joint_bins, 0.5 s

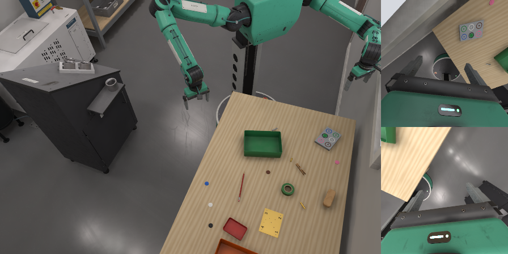R joints 20 119 -48 118 105 -57 7, 341 -587 249, -1 0 -100, 0 -100 0, 110. L joints 71 28 -58 89 72 -111 52, 650 165 293, -1 0 -100, 0 -100 0, 110. Torso joints 762. Base. Camera 1321 -944 1433, -57 18 -80, 41 91 -9

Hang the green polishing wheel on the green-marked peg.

127 127 131 128 127 126 130 255 128 128 128 127 128 129 127 255 128 65 60 128
